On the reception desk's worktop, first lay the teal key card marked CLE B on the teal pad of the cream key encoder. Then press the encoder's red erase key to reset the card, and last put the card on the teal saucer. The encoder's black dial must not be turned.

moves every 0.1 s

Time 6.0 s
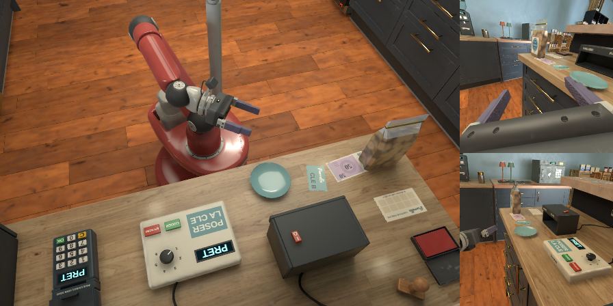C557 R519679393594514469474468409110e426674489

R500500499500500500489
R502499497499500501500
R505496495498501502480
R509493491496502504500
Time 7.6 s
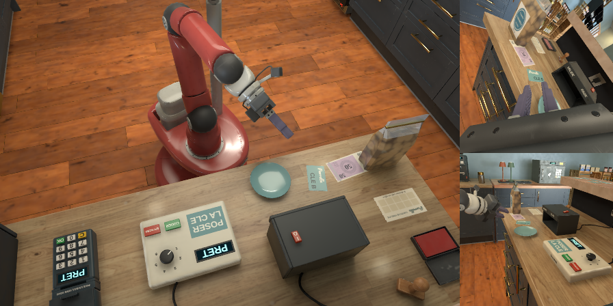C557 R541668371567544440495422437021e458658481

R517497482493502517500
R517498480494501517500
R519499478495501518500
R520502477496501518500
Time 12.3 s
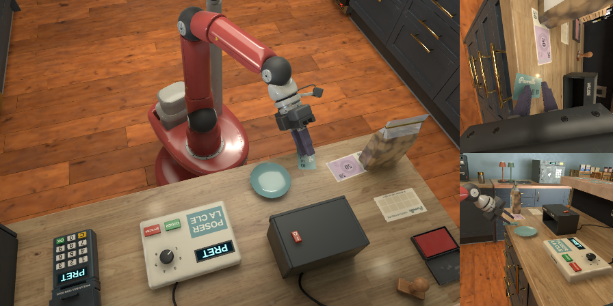C557 R554681367540564434533423445021e472653469

R495494506499501499500
R490495515497502498500
R487497522495502497500
R485498524495503497500
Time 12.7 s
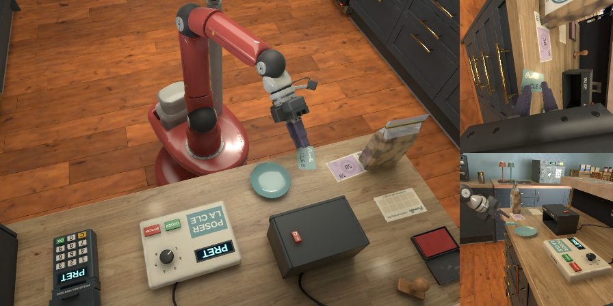C557 R550679373540560430530420448021e470655476

R488502519495503497500
R492508511495502497500
R496512504496501498500
R498513502497501499500e497503507
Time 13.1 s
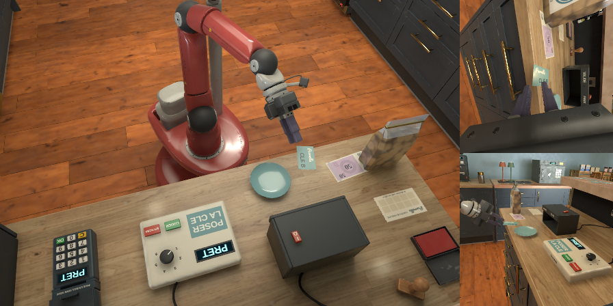C557 R547682377540554426526416452021e467659486

R500510500
R501506497
R503503493
R505502490
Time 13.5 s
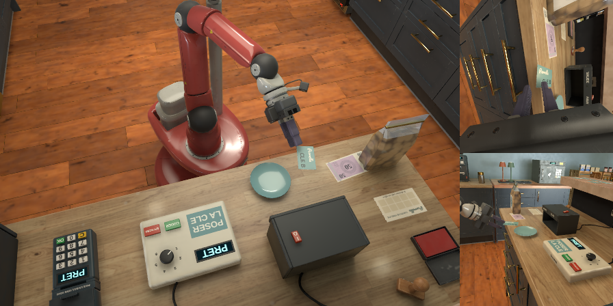C557 R548685376540553425525415453021e467659486

R504501491
hold
hold
hold
R499499499500500499495
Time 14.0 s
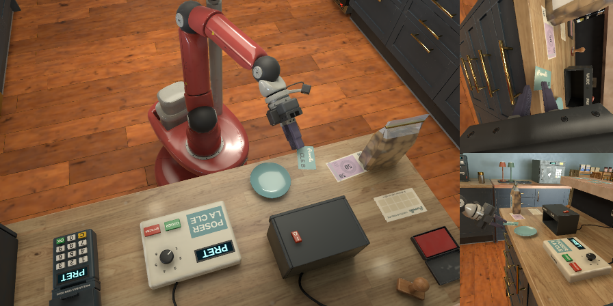C557 R549685374540553425525415453021e469658484

R500498498
R500497497500500500495
R501497497500500500495
R501496497500500500495
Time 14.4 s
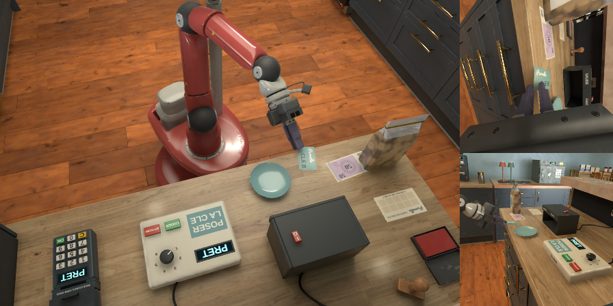C557 R549684374540553425525415453011e469658483

R501496497500500500497
R500495497500500500497
R500495498
R500496498500500500497
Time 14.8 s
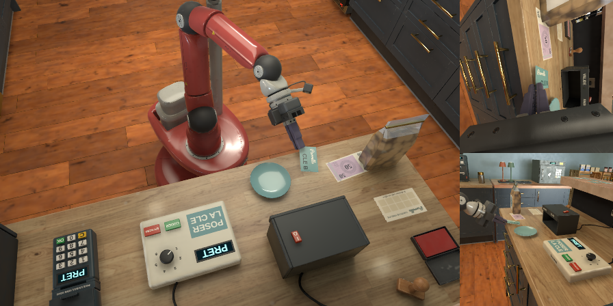C557 R550683373540553425525415453004e469657482

hold
R500494498
R500488497
R501484497
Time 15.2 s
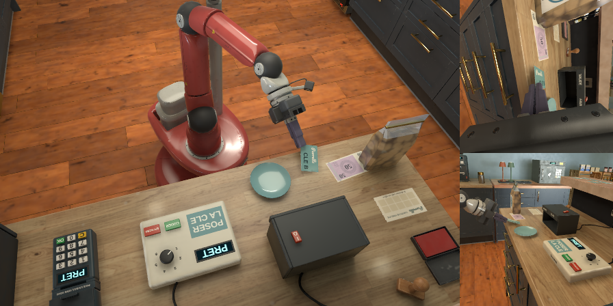C557 R550679372540552425525415454001e469657482

R501484497501500500504
R501484497501500500490
R500484497
R500489498
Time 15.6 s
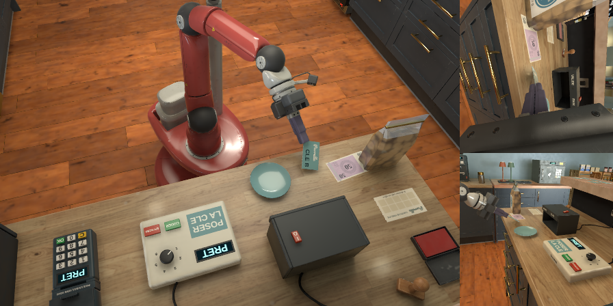C557 R551674371540553425525415453000e470656479

hold
hold
R499500500
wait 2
R485493490501502500500
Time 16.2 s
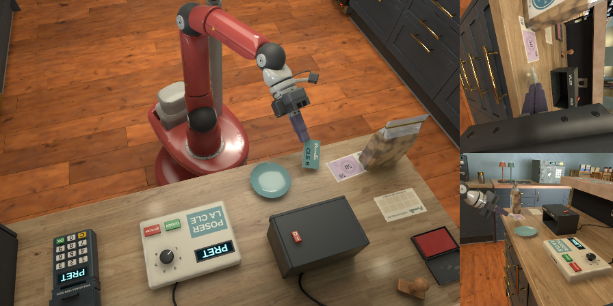C557 R551672371540553425525415453000e470656479

R470486480501505501500
R462483474501506501500
R462485475501506500500
R462487475500506500500
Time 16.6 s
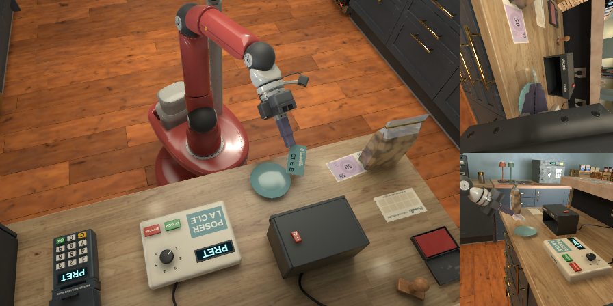C557 R538666362534554423522416450000e469655477

R461489475500506500500
R462492474500506500500
R461495473500506500500
R458498472499506500500
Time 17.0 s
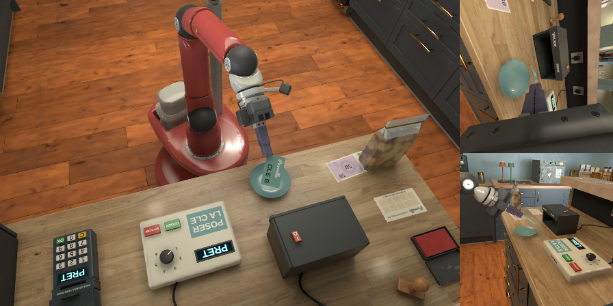C557 R524663353529554421518416449000e469654473

R455500470498506500500
R452502468497507499500
R450504466496507499500
R451504468496507499500
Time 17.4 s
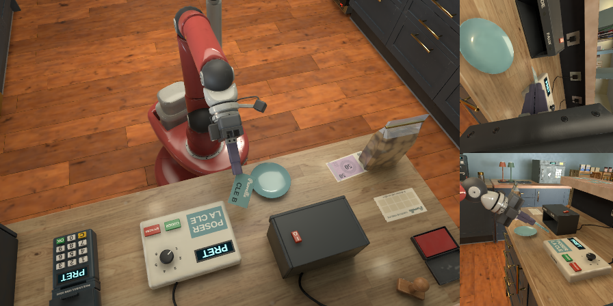C557 R503663339521551417512414450000e469654469

R455504471495506499500
R465505477496505499500
R474505483496504499500
R484505490497503500500
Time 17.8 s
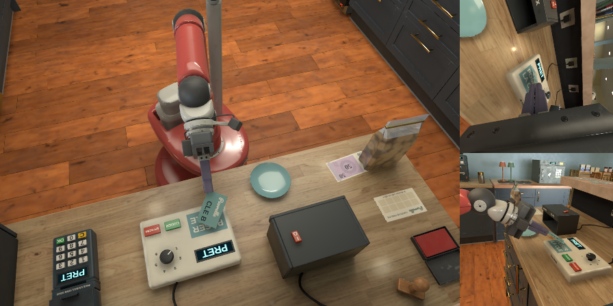C557 R488665329516546413508411454000e469653465

R491505494498502500500
R496506497
R497509499499500500500
R498515503499500500500
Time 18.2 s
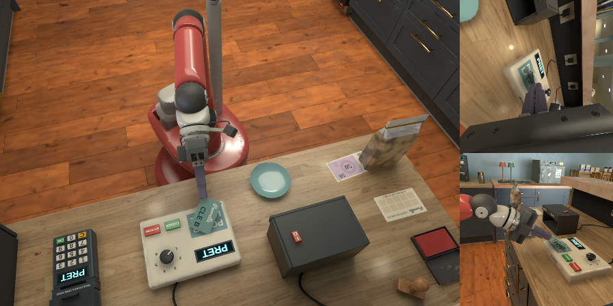C557 R486668327514544412507410456000e469653465

R498520506499500500522
R499519505
R500514501
R500507499
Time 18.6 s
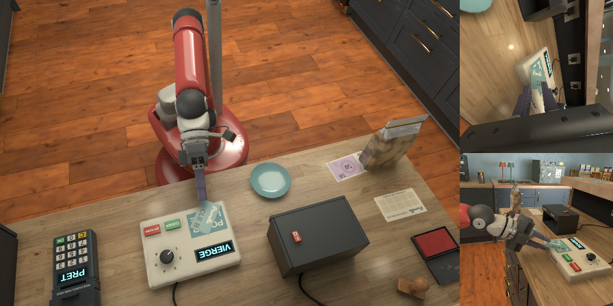C557 R485675329514543411507410457022e468653468

R500505498
hold
hold
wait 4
R500500499
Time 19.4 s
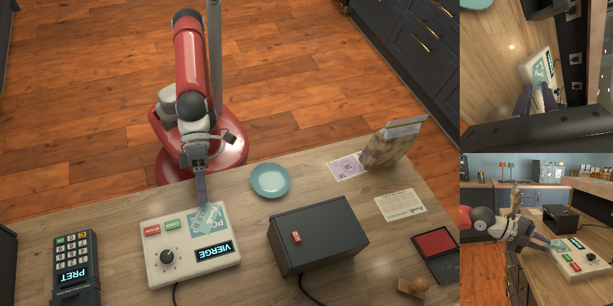C557 R486676328514544411507410457022e468653467

hold
hold
hold
R498499507
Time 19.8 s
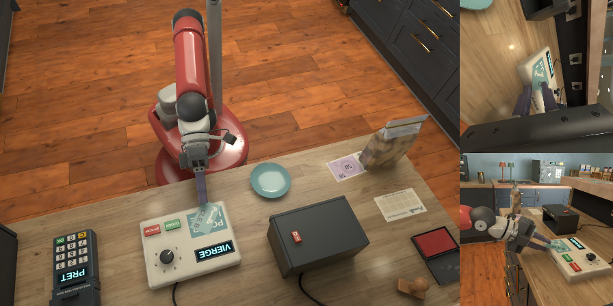C557 R486676328514544411507410457022e468653467

R496498512501500500500
R496497512
R496496507502501500500
R489491499504502500500
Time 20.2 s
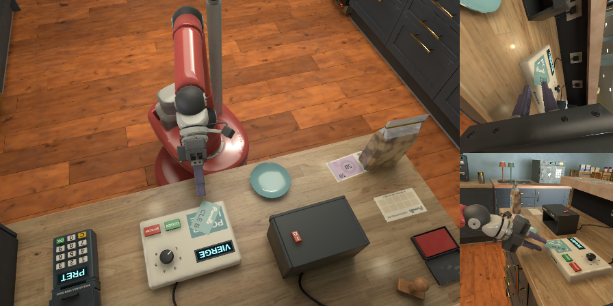C557 R484675332514545412507411456022e467654470

R479484492505504500500
R468482485506506500500
R463484481506507501500
R464490475507507501500
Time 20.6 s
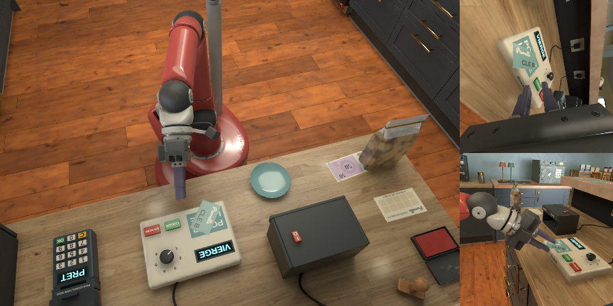C557 R473669327507552415504415448022e469652463

R468497471506507500500
R472502467506506500500
R474503466505505500500
R480504470504504500500
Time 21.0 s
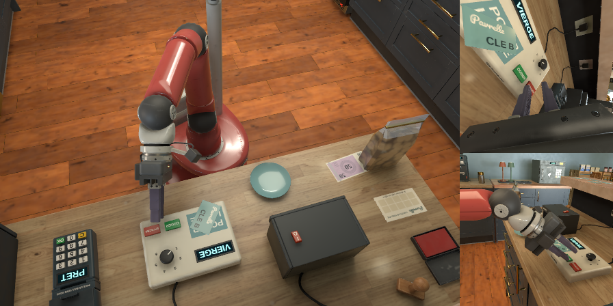C557 R460669313499560420499420440022e472652446

R486504478503503500500
R494504489
R497505497
R499507501
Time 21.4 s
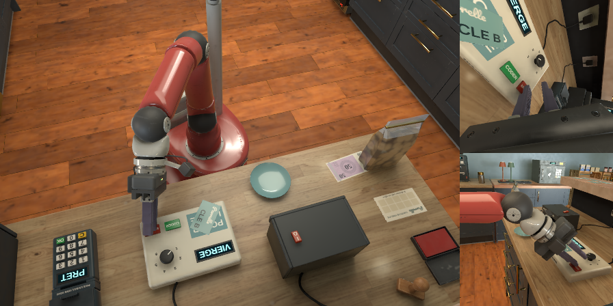C557 R458671308498562421498421438022e473652439

R500508501
R500506501
hold
hold
hold
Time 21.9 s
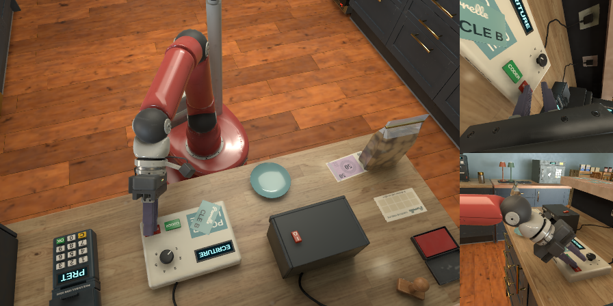C557 R458673308498561421498421439021e472652440

R500497500
R501491501
R504487508500500500500
R509488517498500500500
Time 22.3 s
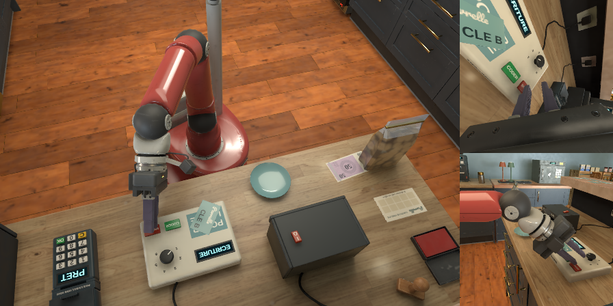C557 R459669310498561421498421439022e472652440

R515492528496498500500
R521497536495494500500
R525499538495491500500
R528501535496490500500
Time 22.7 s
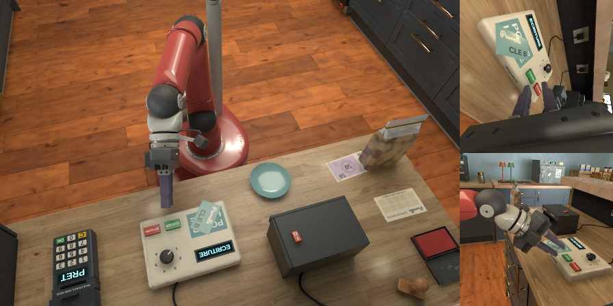C557 R466668322503556417502417444022e470652456

R530504525496490500500
R530508516497491499500
R529512511497492499500
R527514509498493499500
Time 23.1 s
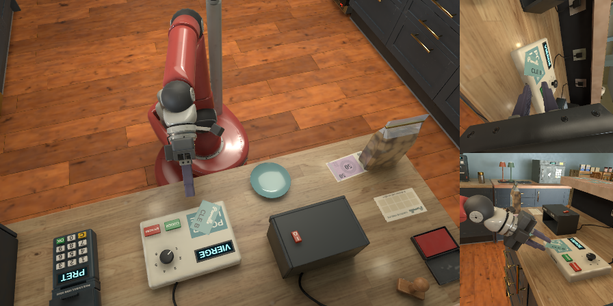C557 R480672331515551416509414449022e467653466

R521514507498495500500
R514512504499496500500
R507509500
R503505496
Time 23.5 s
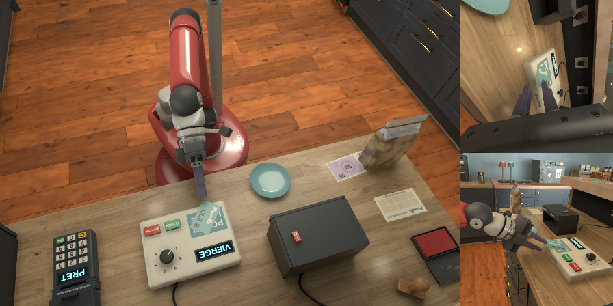C557 R485676332519550416511414451022e466654468

R502504491
R502502488
R501501491
hold
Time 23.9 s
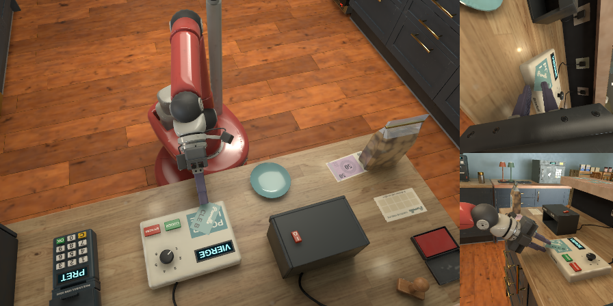C557 R486677328519550416511414451022e467653464

hold
hold
R500499500500500500495
R500498499
R500498499499500500495
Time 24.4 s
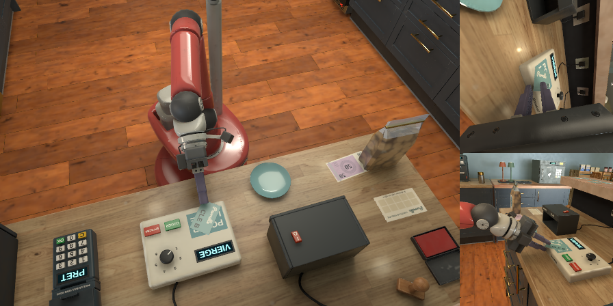C557 R486677328519550416511414451017e467653464

R499497498499500500495
R500496498500500499495
R500495498500500499496
R500496498
